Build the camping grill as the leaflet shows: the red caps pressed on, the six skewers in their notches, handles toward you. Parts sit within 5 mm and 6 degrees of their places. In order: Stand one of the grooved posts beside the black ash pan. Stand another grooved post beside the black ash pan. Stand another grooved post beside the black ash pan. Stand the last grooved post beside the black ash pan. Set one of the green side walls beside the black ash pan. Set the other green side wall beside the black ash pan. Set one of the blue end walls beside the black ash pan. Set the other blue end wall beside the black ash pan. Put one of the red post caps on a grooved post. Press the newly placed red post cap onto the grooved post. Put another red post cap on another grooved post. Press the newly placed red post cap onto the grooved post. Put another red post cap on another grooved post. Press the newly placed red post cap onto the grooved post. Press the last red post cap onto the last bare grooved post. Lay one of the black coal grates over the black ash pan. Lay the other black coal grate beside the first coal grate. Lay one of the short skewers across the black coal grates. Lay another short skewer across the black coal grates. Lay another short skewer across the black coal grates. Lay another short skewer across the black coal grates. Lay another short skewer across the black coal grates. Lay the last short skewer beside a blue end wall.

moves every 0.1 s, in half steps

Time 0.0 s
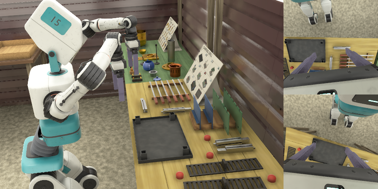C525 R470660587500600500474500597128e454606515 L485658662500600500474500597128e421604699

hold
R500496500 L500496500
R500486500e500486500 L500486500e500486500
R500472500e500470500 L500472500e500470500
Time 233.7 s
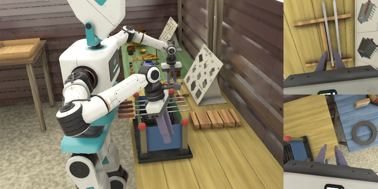C525 R523666498524597497468505405034e448617456 L543721735500600499599500511027e475623726

Re503506499 L500546500e512516497
L500532500e511514494
hold
hold
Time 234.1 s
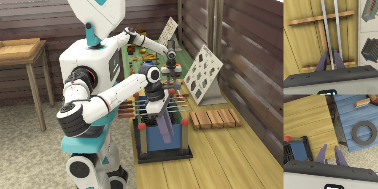C525 R523666498524597497468505405034e448618456 L543728735500600501599500511027e477625725

hold
L500500500500500500473
hold
hold
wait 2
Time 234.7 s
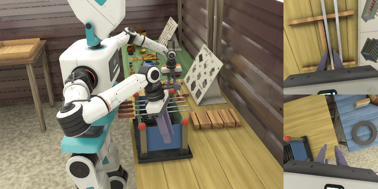C525 R523666498524597497468505405034e448618456 L543728735500600501599500511011e477625725

hold
hold
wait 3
L499470497500502500500
L500438491500504500500
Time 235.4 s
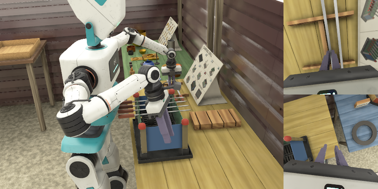C525 R523666498524597497468505405034e448618456 L543726735500600501600500510009e476625726

L494418469498510499500
L487410446500520500500
L483408429499528502500
L482410418499530502500
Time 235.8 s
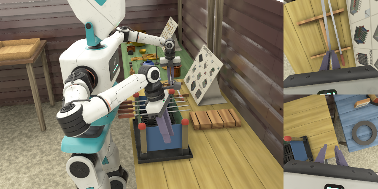C525 R523666498524597497468505405034e448618456 L541706724501600501600499496009e467623729

L482410413499532502500
L480410412499532502500
L479414410499534502500
L479420405499534502500
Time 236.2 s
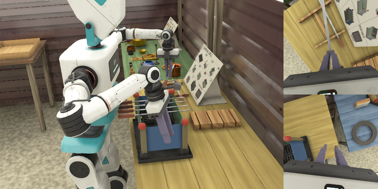C525 R523666498524597497468505405034e448618456 L536687705501600501596499471009e464623729

L477432398499534502500
L475446388497534501500
L474462381497536503500
L474478377498536504500e556466481
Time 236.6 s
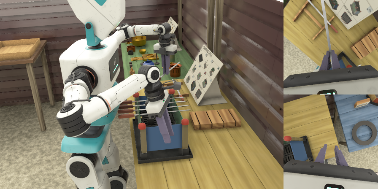C525 R523666498524597497468505405034e448618456 L531674681502600501585499447009e472619727

L472492376499534502500
L473498374498532499500
L471502373497532501500
L471500373497534501500
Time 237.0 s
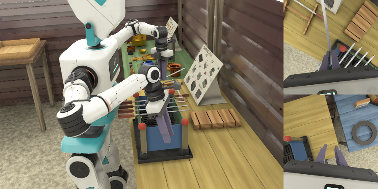C525 R523666498524597497468505405034e448618456 L525673654502600501569500428009e488611719

L471502373497534501500e589460428
L471504373499532502500
L473506374499532502500
L472510371497532503500
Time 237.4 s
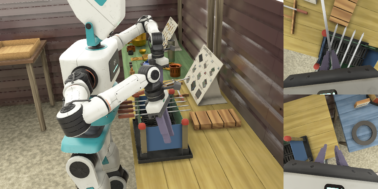C525 R523666498524597497468505405034e448618456 L519673627502600502549501413009e508603700

L471514373497532503500
L471514373497534501500e561488376
L472518371497534501500e549492371
L472520376497532501500
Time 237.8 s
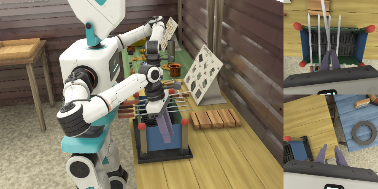C525 R523666498524597497468505405034e448618456 L513677600501600501525501403009e522600673

L475526395497526501500
L480532417497520501500
L490540449496512500500
L495542478497506501500
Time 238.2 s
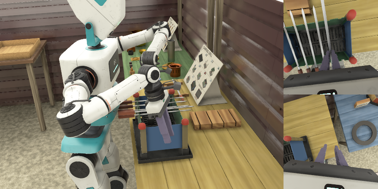C525 R523666498524597497468505405034e448618456 L508682583501600501510501400009e526604654

L499526493
L499508497
hold
L500500500
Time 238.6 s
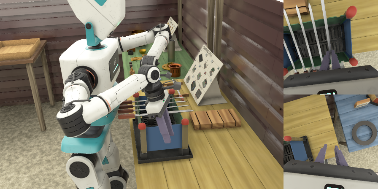C525 R523666498524597497468505405034e448618456 L508687581501600500508500400009e526606653

hold
L500504500
L498508499
L498510499
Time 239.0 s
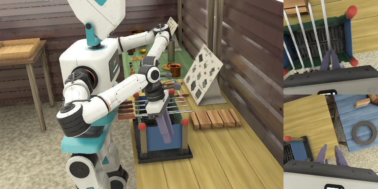C525 R523666498524597497468505405034e448618456 L508688581501600500509500400009e526606653

L500510500
L500510500
L500510500499498497500
L500510500
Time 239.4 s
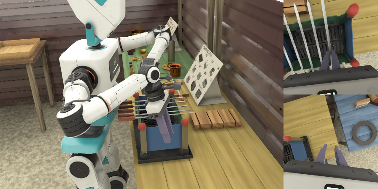C525 R523666498524597497468505405034e448618456 L508690581501600500509500400009e527607652

L500510500500500500500
L500510500
L500510500
hold
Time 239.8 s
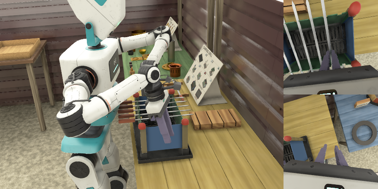C525 R523666498524597497468505405034e448618456 L508692581501600500509500400009e527608652

hold
L500502500500500500515
hold
hold
hold
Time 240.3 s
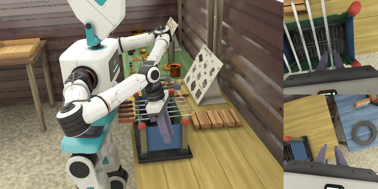C525 R523666498524597497468505405034e448618456 L508693581501600500509500400024e527609652

hold
hold
L500494500
L500468500
L502442505500498500503
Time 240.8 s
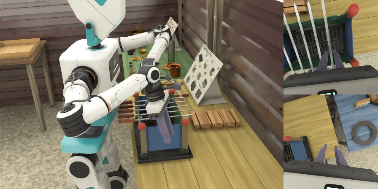C525 R523666498524597497468505405034e448618456 L508688581501600500509500400024e526607652

L509436528500492500500
L517442556500486500500
L525460586500478500500
L530476610502470501500
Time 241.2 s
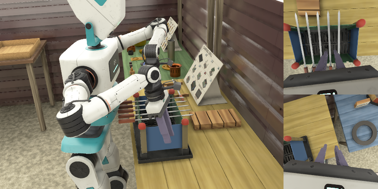C525 R523666498524597497468505405034e448618456 L512677596501600499523499403027e524601667

L534484620502468501500
L536486621500468500500e447502623
L534488620502466501500e438504615
L534490620502466501500
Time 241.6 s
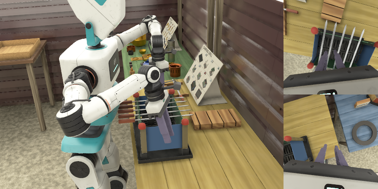C525 R523666498524597497468505405034e448618456 L520674623501600499547499412027e512602695

L536494621502468501500
L537496624502468501500
L537498624502468501500
L537500624503466499500
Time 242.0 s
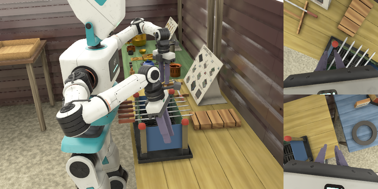C525 R523666498524597497468505405034e448618456 L528673650501600499567499426027e495609715

L537500624503466499500
L538502622502468501500
L538504622502468501500
L537508624503466499500
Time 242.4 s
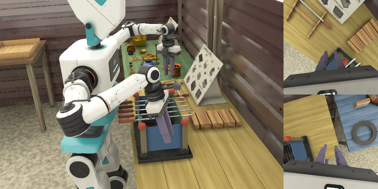C525 R523666498524597497468505405034e448618456 L536673677501600499584499446027e480616724

L536520621503466499500
L535534618502466501500
L536550612502466501500
L534564607503466499500
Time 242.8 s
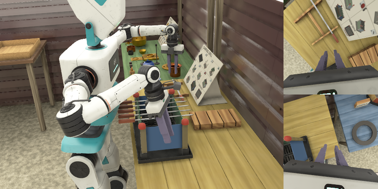C525 R523666498524597497468505405034e448618456 L543682702500600499595500469027e473620727

L532574602503466499500
L531580599503466499500e509502495
L529582596503466499500e521500492
L528582594503468499500e532504488
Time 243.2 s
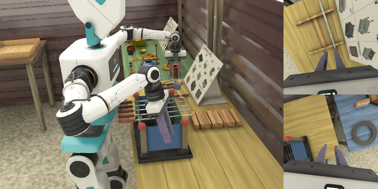C525 R523666498524597497468505405034e448617456 L549699723500600499600500495027e474621726

L526580584503472499500e539508487
L524576570503476499500
L515568544503486499500
L509556519503494497500
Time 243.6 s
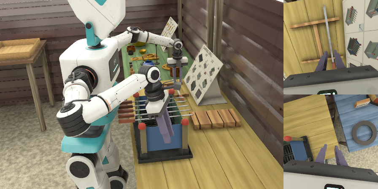C525 R523666498524597497468505405034e448618456 L553715736500600499599500510027e483623723

L504532506
L502510501
hold
hold
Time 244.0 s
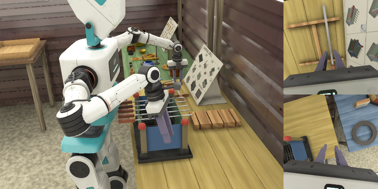C525 R523666498524597497468505405034e448618456 L553718736501600500599499511027e484624723

hold
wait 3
L500524500499500502500
L498546499
L498552499
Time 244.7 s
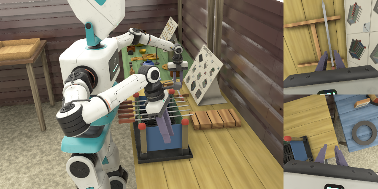C525 R523666498524597497468505405034e448618456 L553721736500600500599500511027e486626722

L500542500
L500524500
hold
hold
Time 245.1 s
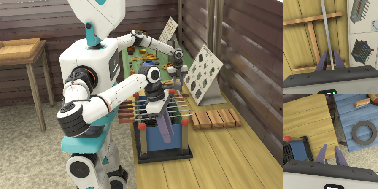C525 R523666498524597497468505405034e448618456 L553729736500600500599500511027e488628720

L500498500500500500473
hold
hold
hold
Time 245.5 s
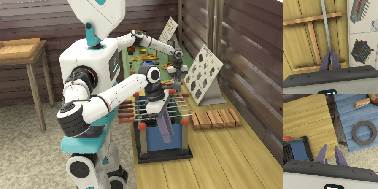C525 R523666498524597497468505405034e448618456 L553728736500600500599500511009e488628721

hold
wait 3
L501470498500502500500
L500438491500504500500
L492418468500510500500
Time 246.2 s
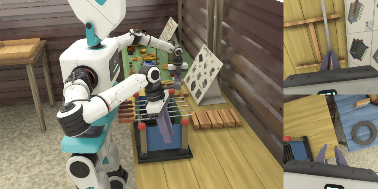C525 R523666498524597497468505405034e448618456 L553722735500600500600500509009e485626722

L483412444500518500500
L480410426500524500500
L477414413499528502500
L477416409499530502500
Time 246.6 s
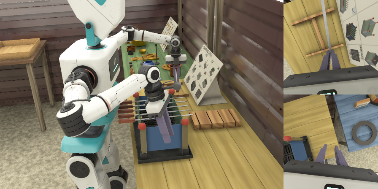C525 R523666498524597497468505405034e448618456 L549702720501600501600499492009e475622726

L477416409499530502500
L475416408498530504500
L474420405497532503500
L475430399497532501500e514480493
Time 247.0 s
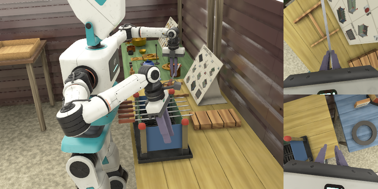C525 R523666498524597497468505405034e448618456 L544684700501600500595499469009e473620727

L472440391499532502500e526476490
L470456386499532502500e535474485
L469472381499532502500
L469486377499532502500
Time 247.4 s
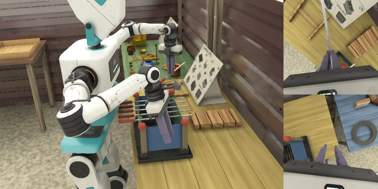C525 R523666498524597497468505405034e448618456 L537673675501600501584500446009e481614724

L468496374497532501500
L468500374497530501500
L467502376497530501500
L466502375497530501500e575466435
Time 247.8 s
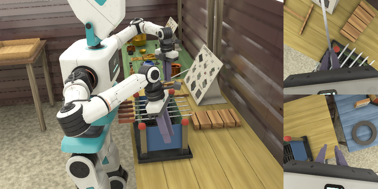C525 R523666498524597497468505405034e448618456 L530673648501600501570500428009e495609714

L466502374498530504500e578464423
L468502374499530502500e579474410
L468506374497530501500e572478403
L468508374497530501500
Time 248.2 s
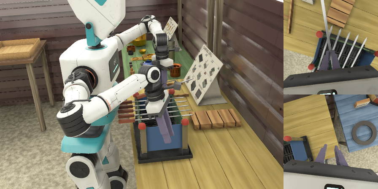C525 R523666498524597497468505405034e448618456 L523673621501600501551501414009e512602695

L468510374497530501500
L468514374497530501500
L468516374497530501500
L467516376497530501500
